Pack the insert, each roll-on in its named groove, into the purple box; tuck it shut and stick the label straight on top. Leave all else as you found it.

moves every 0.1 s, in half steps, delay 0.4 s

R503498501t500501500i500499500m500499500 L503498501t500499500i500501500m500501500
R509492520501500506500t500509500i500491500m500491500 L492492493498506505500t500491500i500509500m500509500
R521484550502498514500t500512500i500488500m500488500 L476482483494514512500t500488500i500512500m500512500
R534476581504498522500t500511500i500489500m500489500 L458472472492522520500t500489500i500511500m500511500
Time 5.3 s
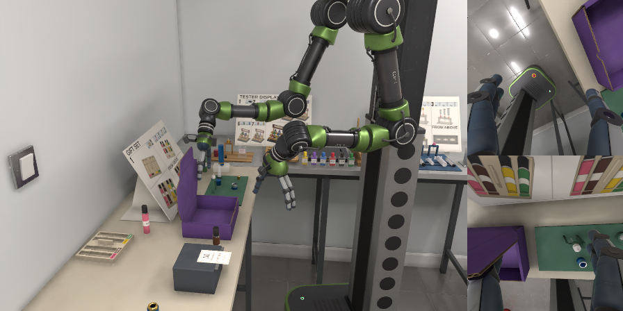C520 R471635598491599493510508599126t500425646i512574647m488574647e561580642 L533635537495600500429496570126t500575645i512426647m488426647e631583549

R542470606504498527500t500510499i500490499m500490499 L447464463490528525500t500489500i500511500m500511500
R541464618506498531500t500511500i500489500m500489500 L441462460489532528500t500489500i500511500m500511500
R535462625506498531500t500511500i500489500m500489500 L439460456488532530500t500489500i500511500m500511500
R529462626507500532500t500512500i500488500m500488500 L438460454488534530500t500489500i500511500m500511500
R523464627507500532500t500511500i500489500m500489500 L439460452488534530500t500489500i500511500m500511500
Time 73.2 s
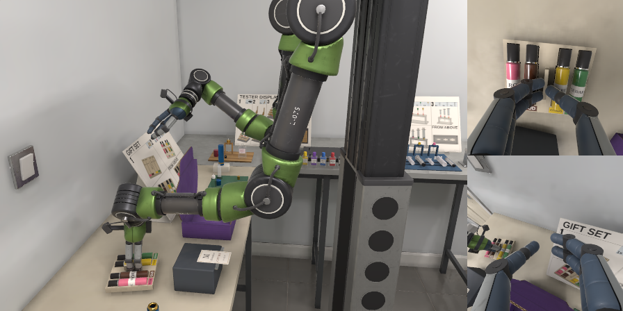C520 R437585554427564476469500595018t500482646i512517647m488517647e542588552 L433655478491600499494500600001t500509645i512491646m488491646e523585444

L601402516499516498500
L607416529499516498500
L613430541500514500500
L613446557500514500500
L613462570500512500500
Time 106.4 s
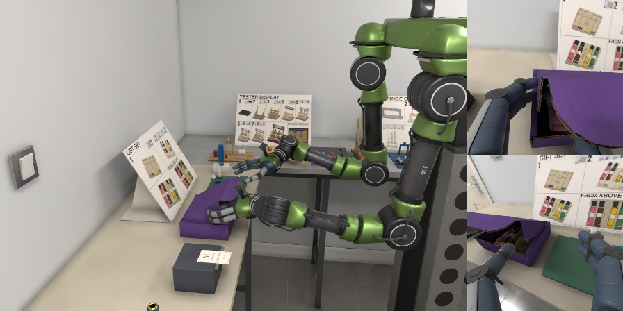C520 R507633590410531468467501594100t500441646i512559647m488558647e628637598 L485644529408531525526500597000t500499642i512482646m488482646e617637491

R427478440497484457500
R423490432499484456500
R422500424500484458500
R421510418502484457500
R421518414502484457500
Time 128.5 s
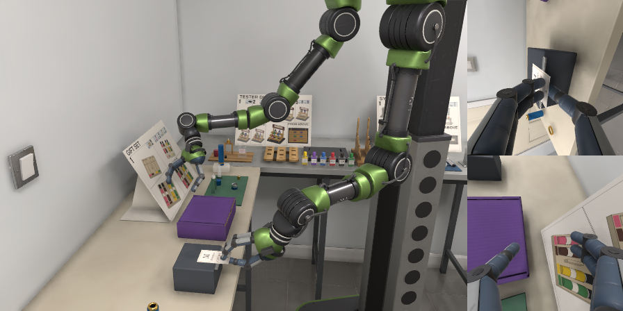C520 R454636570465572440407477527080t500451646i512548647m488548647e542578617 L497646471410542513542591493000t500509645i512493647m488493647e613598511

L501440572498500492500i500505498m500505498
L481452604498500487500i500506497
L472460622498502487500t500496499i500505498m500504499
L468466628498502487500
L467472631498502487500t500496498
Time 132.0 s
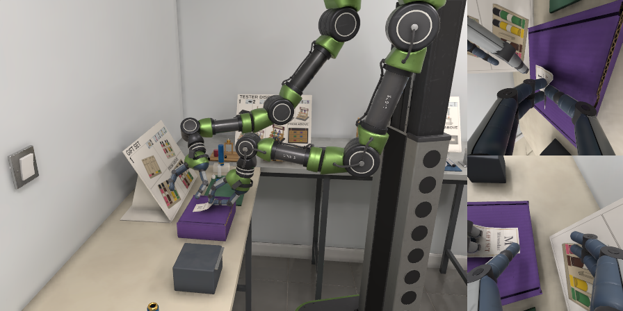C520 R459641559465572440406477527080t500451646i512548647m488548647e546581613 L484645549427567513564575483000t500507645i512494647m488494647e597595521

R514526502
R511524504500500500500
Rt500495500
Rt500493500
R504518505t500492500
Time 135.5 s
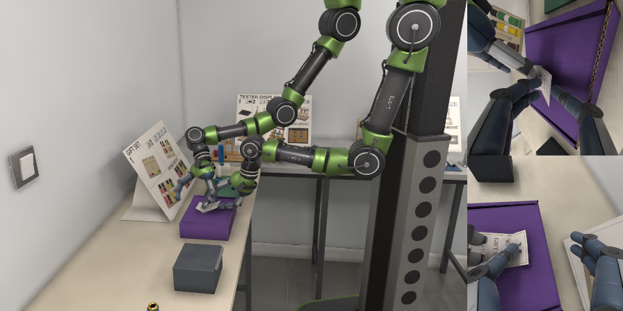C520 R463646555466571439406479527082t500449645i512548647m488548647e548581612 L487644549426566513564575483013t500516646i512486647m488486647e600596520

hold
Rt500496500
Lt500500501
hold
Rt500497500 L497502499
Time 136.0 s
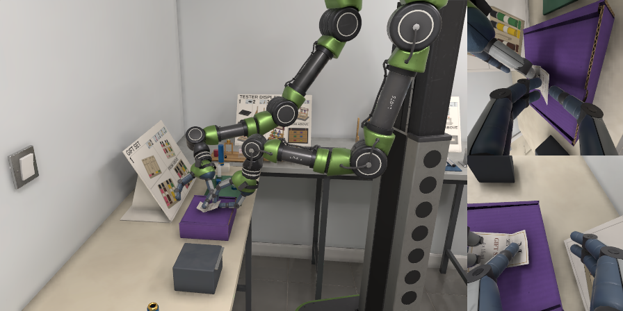C520 R464646555467571438406479526082t500449646i512548647m488548647e547581612 L489644549427567513565575483012t500515645i512486647m488486647e601596520

Rt500498500
hold
Rt500498500
hold
Rt500499500
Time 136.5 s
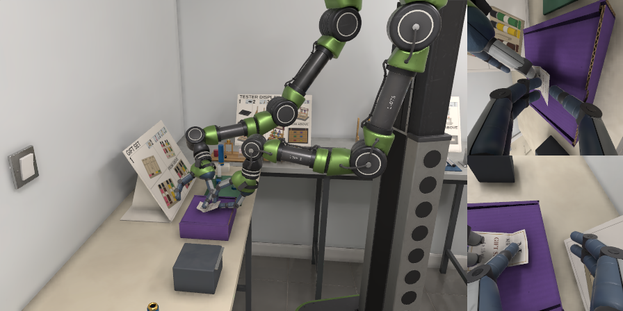C520 R464646555467571438406479526082t500449646i512548647m488548647e547581612 L488644549427567513564575483012t500515646i512486647m488486647e600596520

hold
hold
hold
Rt500499501
hold
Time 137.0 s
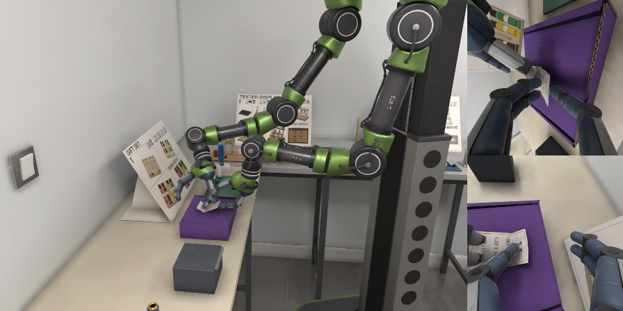C520 R464646555467572439406479526081t500450645i512548647m488548647e547581612 L488645549427567513564575483012t500515646i512486647m488486647e600596520

Rt500500501
hold
hold
hold
hold
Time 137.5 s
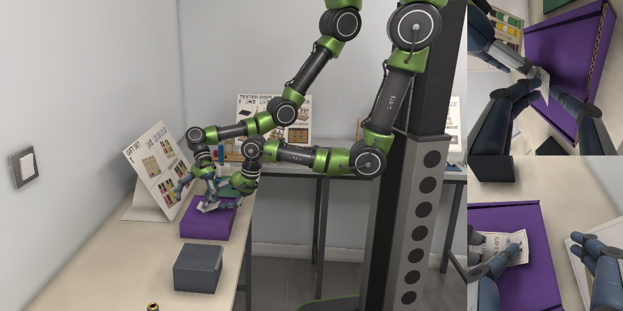C520 R464646555467572439406479526080t500450645i512548647m488548647e547581612 L488645549427567513565575483012t500515646i512486647m488486647e600596520

hold
hold
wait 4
Rt500500501
hold
hold
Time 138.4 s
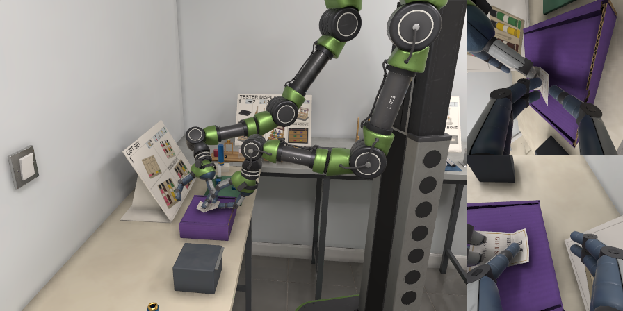C520 R464646555467572439406479526080t500451645i512548647m488548647e547581612 L488645549427567513565575483012t500515646i512486647m488486647e600596520

hold
hold
hold
Rt500499501
hold
hold
hold
Rt500498500
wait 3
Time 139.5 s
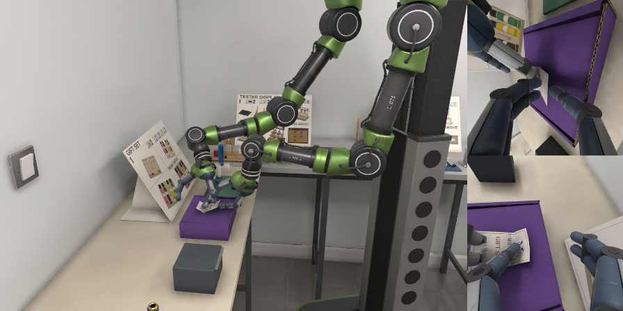C520 R464646555467572438406479526079t500452646i512548647m488548647e547581612 L488645549427567513564575483012t500515646i512486647m488486647e600596520

hold
hold
Rt500498501
hold
Rt500497501
hold
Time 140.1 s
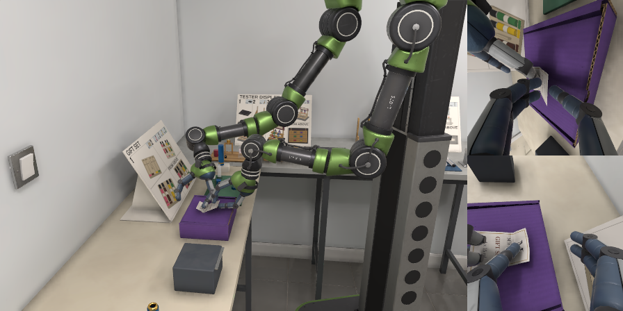C520 R464646555467572439406479526079t500451645i512548647m488548647e547581612 L488645549427567513565575483012t500515646i512486647m488486647e600596520

Rt500497500
hold
hold
hold
hold
hold
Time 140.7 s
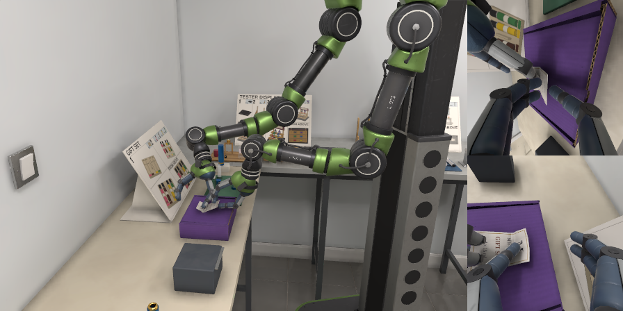C520 R464646555467571439406479526079t500451646i512548647m488548647e547581612 L488645549427567513565575483012t500515646i512486647m488486647e600596520

hold
Rt500497501
hold
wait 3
Rt500496500
hold
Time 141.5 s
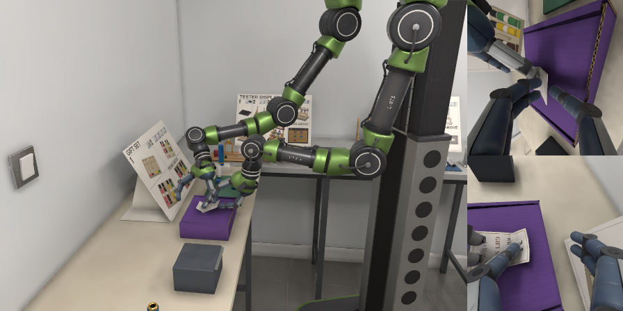C520 R464646555467571439406479526079t500451646i512548647m488548647e547581612 L488645549427567513565575483012t500515646i512486647m488486647e600596520

hold
hold
hold
hold
hold
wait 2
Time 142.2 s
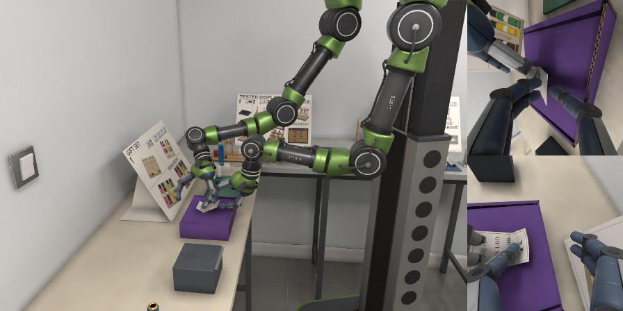C520 R464646555467571439406479526080t500451645i512548647m488548647e547581612 L488645549427567513565575483012t500515646i512486647m488486647e600596520

hold
hold
hold
hold
hold
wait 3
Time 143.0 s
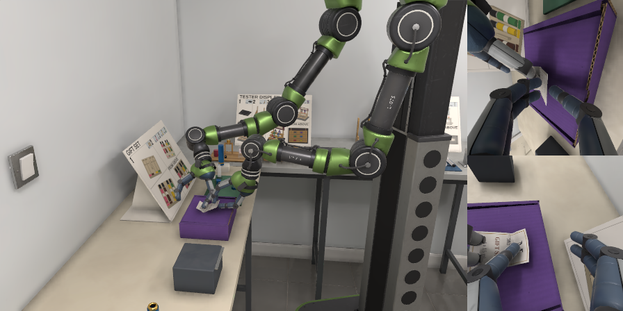C520 R464646555467571439406479526080t500451645i512548647m488548647e547581612 L488645549427567513565575483012t500515646i512486647m488486647e600596520

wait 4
Rt500497501
hold
hold
Rt500497500
hold
hold
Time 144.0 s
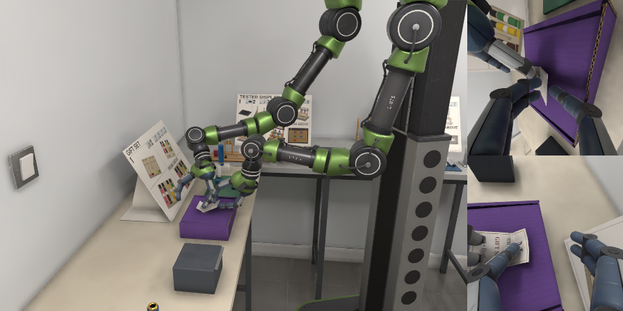C520 R464646555467571439406479526080t500451646i512548647m488548647e547581612 L488645549427567513565575483012t500515646i512486647m488486647e600596520

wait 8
Rt500498501
hold
hold
hold
hold
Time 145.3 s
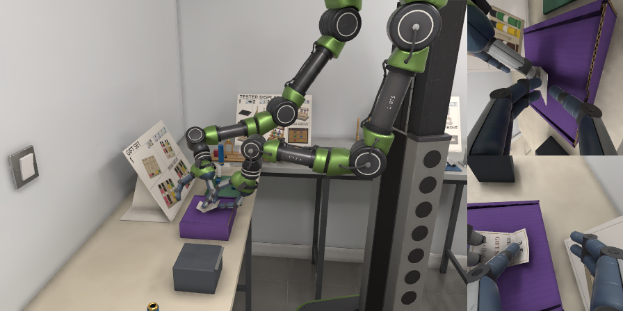C520 R464646555467571439406479526080t500451646i512548647m488548647e547581612 L488645549427567513565575483012t500515646i512486647m488486647e600596520

Rt500497500 L525500492500496500500
R503516501 L550500485503494501500
R508504498504498505500 L575500475505492502500
R510490493504496505500 L585502473506490504500
R497486495 L580514473506490504500
R479484499503496505500 L569528478504492505500
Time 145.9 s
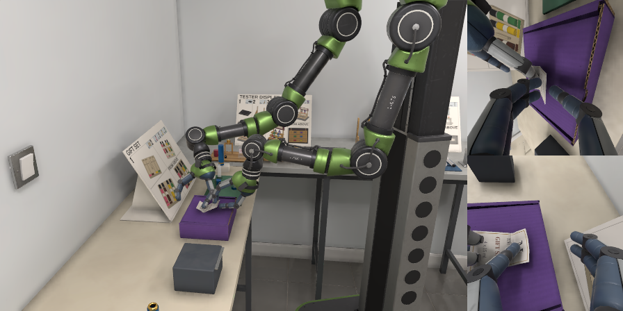C520 R464646555467572439406479526080t500451645i512548647m488548647e547581612 L491645548426567512565575484012t500515646i512486647m488486647e604596519

R472494502t500501500 L545544487
R478506504 L522556494
R487514504t500502500 L502554499
R495514503 L494544501
R507510501 L494526501
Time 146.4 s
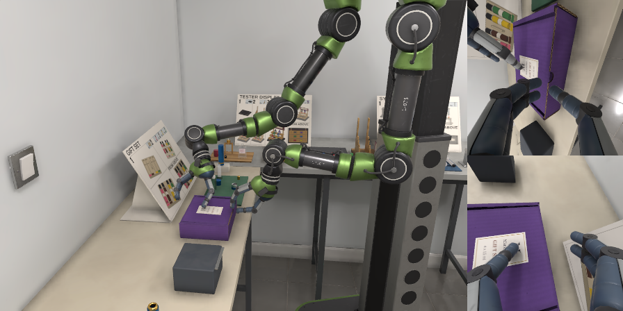C520 R462644555467572439406477524082t500449646i512548647m488548647e546580611 L506648543424564510564577491012t500515646i512486647m488486647e620598514

R521510499t500502500 L496514502
R538510495t500502500
R550510494
R561508493
R565508493t500494500
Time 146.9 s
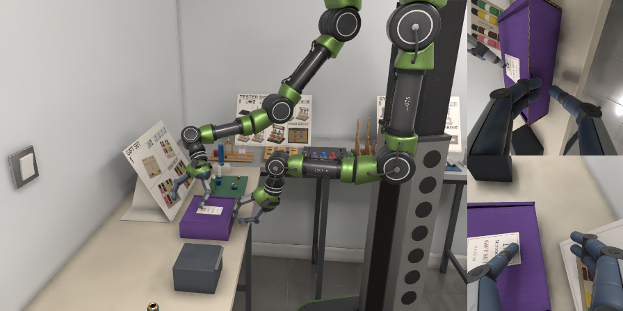C520 R461646555467572439406477524079t500452646i512548647m488548647e544579611 L505656543424564510563577491012t500515646i512486647m488486647e619598514

R563508492t500493500 L502498499
R558508492t500491500
R546508494t500491500
R536506496t500490500 L502500499
R523500498t500490500 L508496498
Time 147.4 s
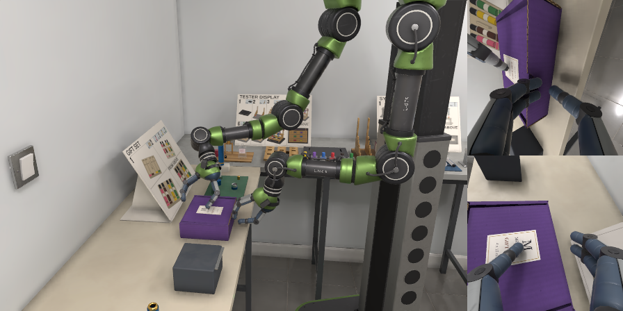C520 R471646554467572439406477524075t500456645i512548647m488548647e555586612 L505657543424564510563577491011t500515646i512486647m488486647e619598514

R515490499t500491500 L519492498
R509466505t500492500 L536478492
R507446510 L548468488
R505448511t500503500 L541470489
Rt500506500 L526480494
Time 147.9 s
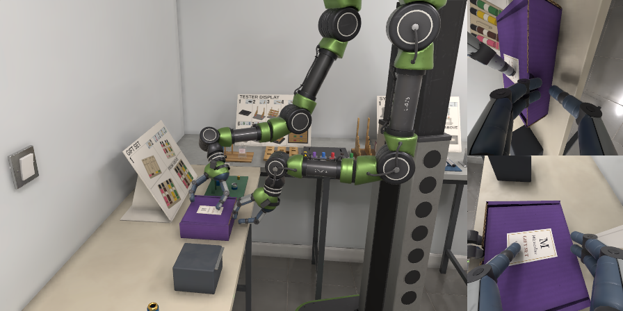C520 R477646553467572439406477524082t500449646i512548647m488548647e561589613 L506656543424564510563577491011t500515646i512487647m488486647e620598514

hold
hold
hold
hold
R514478507495510498500 L513480489510494497500t500508500i500492500m500492500
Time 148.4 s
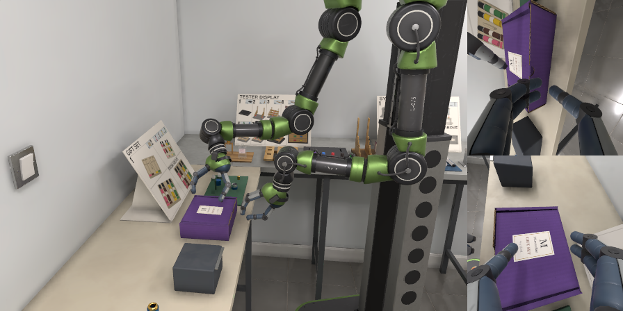C520 R478639554467572439406476524081t500450646i512548647m488548647e563590614 L512652541424564510563577491011t500515646i512487647m488486647e626597512

R529458515491522495500 L524458480519488493500t500516500i500484500m500484500
R544436523488532493500 L534436468529482491500t500523500i500477500m500477500
R551426527485536492500 L537424462533478491500
R553420528482540491500 L540420459535476490500
R553420528482540491500 L538420460535476490500
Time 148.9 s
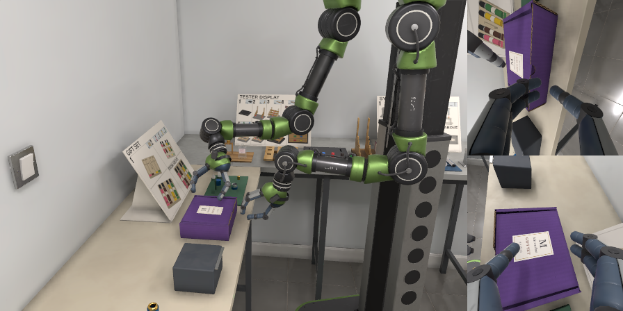C520 R479636555465571439407478528080t500451646i512548647m488548647e566591615 L513649540425565511565576496024t500521646i512480647m488480647e628597512

R547430524483536493500 L536428463531480492500
R539442521486528493500 L527440469525484492500i500499500
R524462513491518495500 L520462482517490494500
R514480507
hold
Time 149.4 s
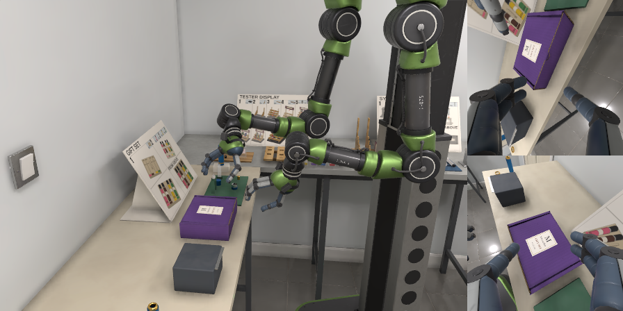C520 R488621561453567443417488554080t500451646i512548647m488548647e583596620 L521634532427567515568569524059t500539646i512463647m488463647e635596513

L502498499
hold
hold
hold
hold
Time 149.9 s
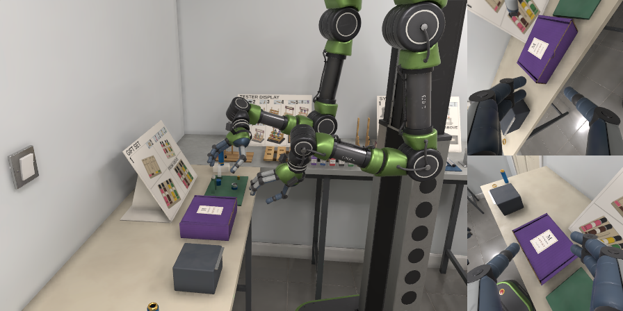C520 R491616562450566444421492561080t500451646i512548647m488548647e588597621 L523629529429568517569565532059t500539646i512463647m488462647e636596514

hold
L503500501
hold
hold
hold
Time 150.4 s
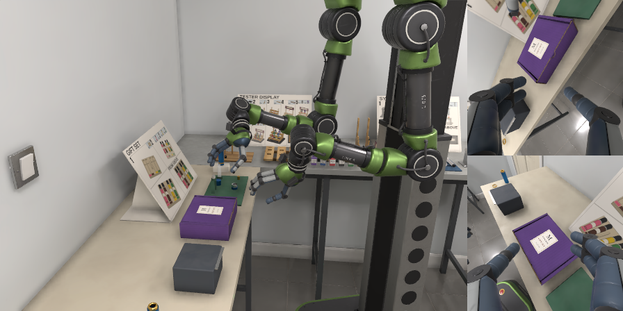C520 R491616562450566444421492561080t500451646i512548647m488548647e588597621 L523629529428568517569565532059t500539646i512463647m488462647e636596514

hold
hold
hold
hold
hold
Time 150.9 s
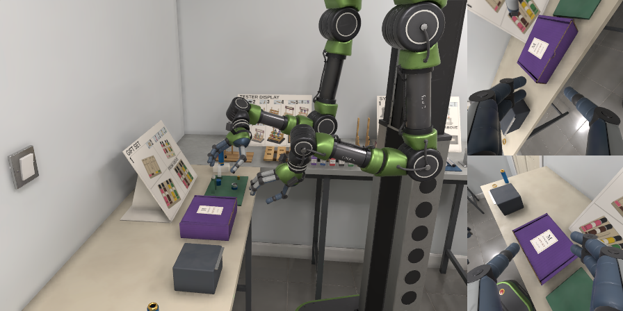C520 R491616562450566444421492561080t500451646i512548647m488548647e588597621 L523629529428568517569565532059t500539646i512463647m488462647e636596514

done
